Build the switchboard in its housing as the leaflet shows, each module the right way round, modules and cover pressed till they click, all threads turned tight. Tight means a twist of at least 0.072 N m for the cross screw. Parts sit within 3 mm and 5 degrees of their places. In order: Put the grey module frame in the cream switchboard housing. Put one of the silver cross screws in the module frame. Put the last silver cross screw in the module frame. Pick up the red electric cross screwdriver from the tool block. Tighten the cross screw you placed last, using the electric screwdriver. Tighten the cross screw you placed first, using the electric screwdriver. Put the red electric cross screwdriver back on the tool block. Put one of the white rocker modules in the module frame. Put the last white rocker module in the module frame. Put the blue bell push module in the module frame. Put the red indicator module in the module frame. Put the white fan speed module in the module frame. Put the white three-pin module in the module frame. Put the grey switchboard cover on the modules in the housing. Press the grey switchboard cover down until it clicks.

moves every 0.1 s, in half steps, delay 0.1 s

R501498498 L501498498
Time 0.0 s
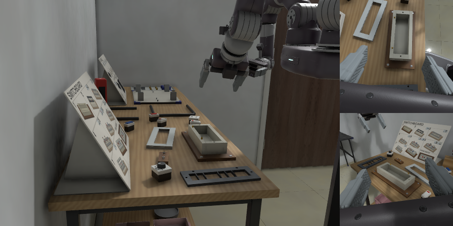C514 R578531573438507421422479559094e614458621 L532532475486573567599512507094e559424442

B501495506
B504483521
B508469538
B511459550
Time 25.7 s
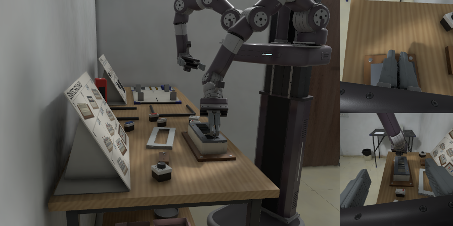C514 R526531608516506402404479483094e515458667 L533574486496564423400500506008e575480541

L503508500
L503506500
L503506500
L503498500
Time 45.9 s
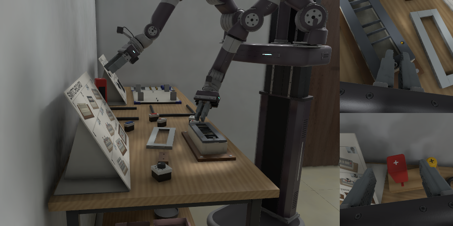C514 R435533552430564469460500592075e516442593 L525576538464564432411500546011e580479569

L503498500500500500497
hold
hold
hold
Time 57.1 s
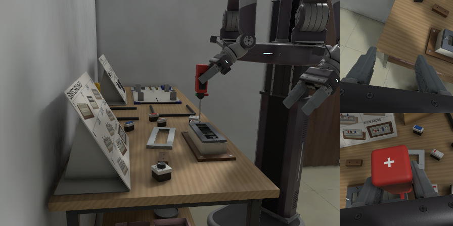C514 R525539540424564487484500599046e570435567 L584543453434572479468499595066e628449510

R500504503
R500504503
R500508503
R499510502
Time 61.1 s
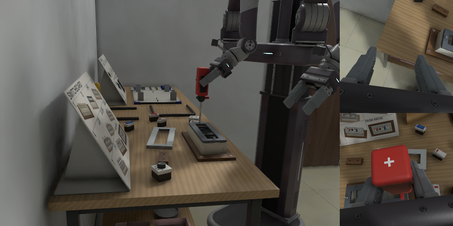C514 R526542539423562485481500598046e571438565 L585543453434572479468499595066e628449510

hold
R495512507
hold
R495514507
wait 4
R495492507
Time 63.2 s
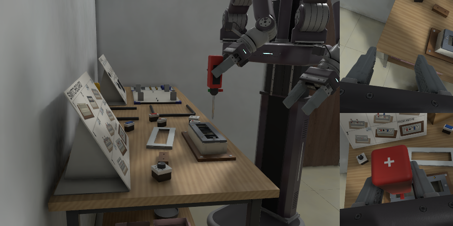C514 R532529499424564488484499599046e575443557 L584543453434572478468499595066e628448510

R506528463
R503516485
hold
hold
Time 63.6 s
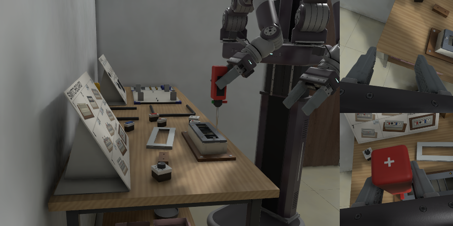C514 R533535490424564487483500598046e576454552 L584543453434572479468499595066e628448510

hold
R494504501
R490510500
R492512501
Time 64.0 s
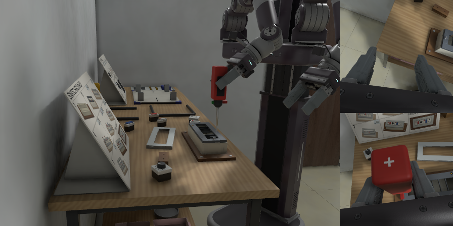C514 R533536490424564486482500598046e576455552 L584543453434572479468499595066e628448510

R499508502
R500504503
hold
hold
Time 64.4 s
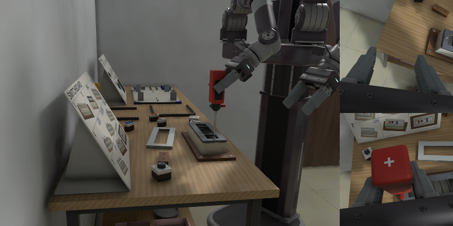C514 R532539490424564486482500598046e575457551 L584543453434572479468499595066e628448510

hold
R502498504
R502504504
R502508504
R502508504
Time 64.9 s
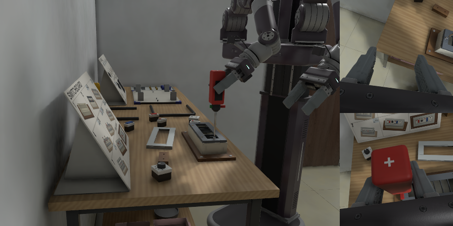C514 R532539490424564486482500598046e575458551 L584543453434572479468499595066e628449510

R502506504
R502508504
R500510503
R499514504
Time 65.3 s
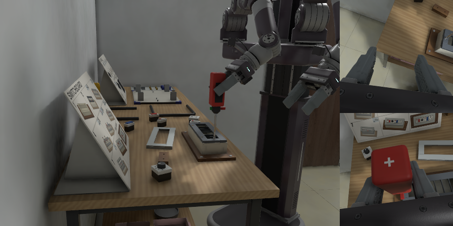C514 R532541490424563486482501598046e576459551 L584543453434572479468499595066e628448510

hold
R499516504
R498516503
hold
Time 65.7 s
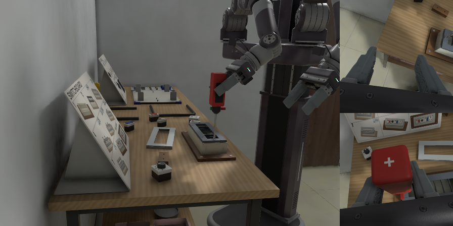C514 R532541490423563486482500598046e576460551 L585543454434572478468499595066e628449510

R497518505
hold
hold
R498516503
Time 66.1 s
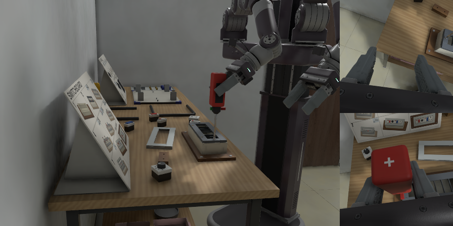C514 R533541490423563486482500598046e576460551 L585543454434572478468499595066e628449510

hold
hold
R497516505
hold
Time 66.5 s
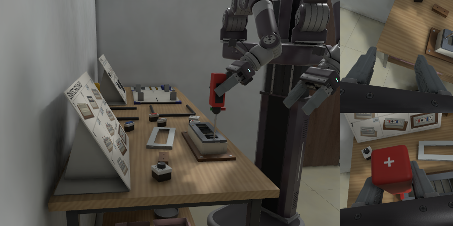C514 R532541489423563486482500598046e576460551 L585543454434572479468499595066e628449510

hold
R498516503
hold
R498516506
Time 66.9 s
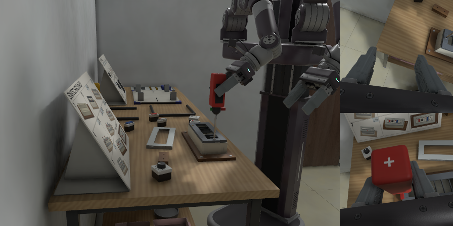C514 R532541489423563486482500598046e576460551 L585543454434572478468499595066e628449510

hold
R497516505
R498516503
hold
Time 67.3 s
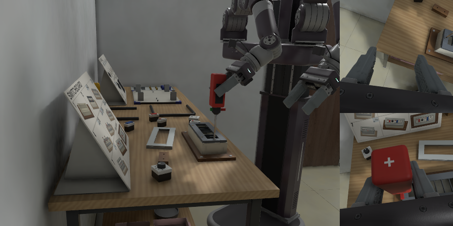C514 R532541490423563486482500598046e576460551 L585543454434572478468499595066e628449510

R498518503
hold
R497516505
hold
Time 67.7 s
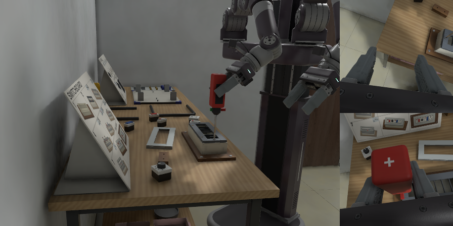C514 R533542489423563486482500598046e576461551 L585543454434572478468499595066e628449510

hold
R498516506
hold
hold
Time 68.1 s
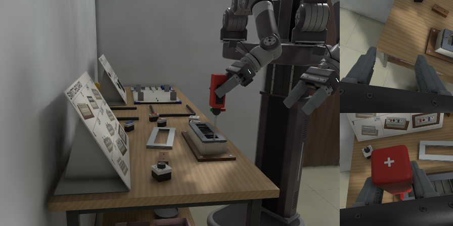C514 R533542489423562485480499598046e576461551 L585543453434572478468499595066e628449510

R495494507
R491472509
R472446519500502497500
R450420533499498502500
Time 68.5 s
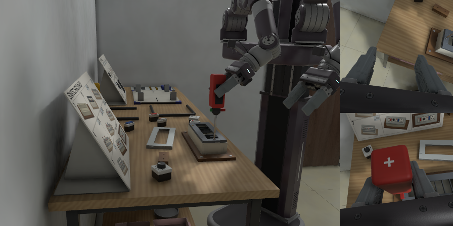C514 R532542489425564485480500598046e575458551 L584544453434572479468499595066e628449510

R430434551502494501500 L504492512498500499500
R409460556502494501500
R399476554502494501500
R397482553502494501500
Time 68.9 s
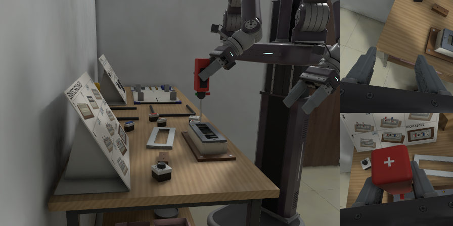C514 R517529498425564482477501597046e566443558 L585543454434572478468500595066e628448510

R398486555499494502500 L500500500
R400486559499496502500
R402488561500496500500
R400492559502496501500
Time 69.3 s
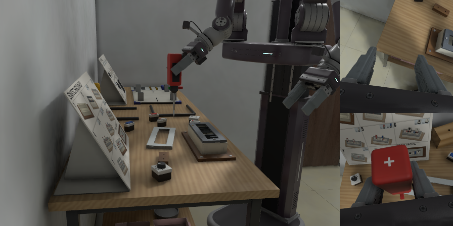C514 R495527509426564479472500596046e553437565 L584543453434572479468499595066e628448510

R400496559500496503500
R399496557499496502500
R399498557499494502500
R398500558499494502500
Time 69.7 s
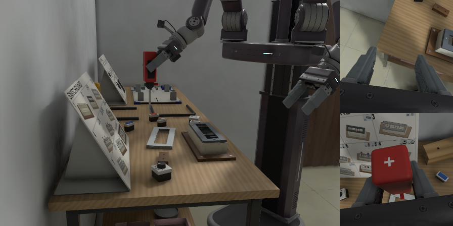C514 R473527521427564476469500595046e539436573 L584543453434572479468499595066e628448510

R400502559499496502500
R401506558500496500500
R399510557500494500500
R401514555499494502500
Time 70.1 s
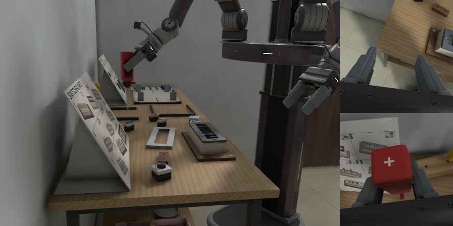C514 R451529533428565473465500594046e527439582 L584543453434572478468499595066e628448510

R407518552500494503500
R417522549500494503500
R438522537499494502500
R460518523499494502500
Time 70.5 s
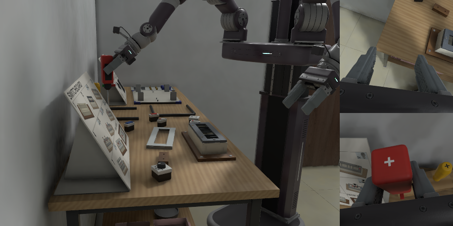C514 R431534544430565470461500592046e515449590 L584543453435572478468499595066e628448510

R480506511
hold
hold
hold
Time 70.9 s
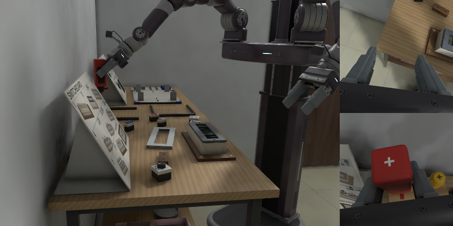C514 R425537547430564468458500591046e512455593 L584543454435572478468499595066e628448510

hold
hold
R502508501
R502520501 L502498501
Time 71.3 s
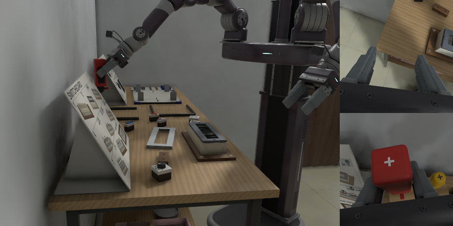C514 R425537547430564468458500591046e513455593 L584543454435572478468499595066e628448510

R502526501
R502522501
hold
R503500502
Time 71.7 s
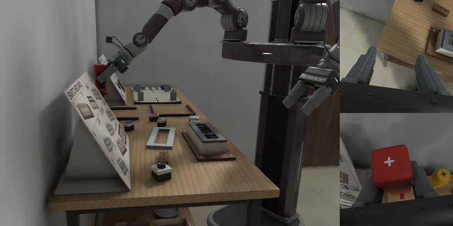C514 R425543547430564469458499591046e512459592 L584543453435572478468499595066e628448510

hold
hold
R502512501
R502530501e491528496 Le498504499
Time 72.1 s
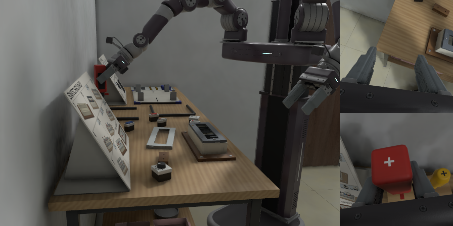C514 R425543547430564468458499591046e512460592 L584543453435572478468499595066e628448510

R502540501e491538496
R502540501e492538494
R502538501
R502530501
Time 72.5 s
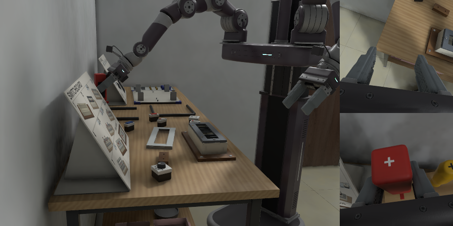C514 R425552547430564468458500591046e511467591 L584543453435572478468500595066e628449511

R502516501
R502504501
hold
R502496501497500500500
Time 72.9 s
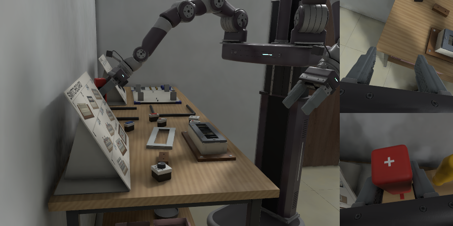C514 R425556547430564468458499591046e510471591 L584543453435572478468499595066e628449511

hold
hold
hold
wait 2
R501496498
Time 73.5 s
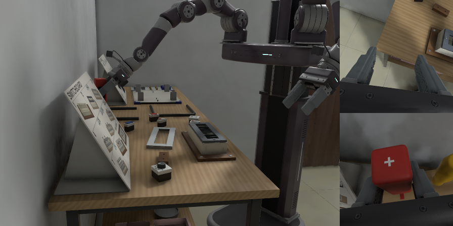C514 R425556547430564468458500591046e510471591 L584543453435572478468499595066e628449511

hold
hold
R501496498499500502522
hold
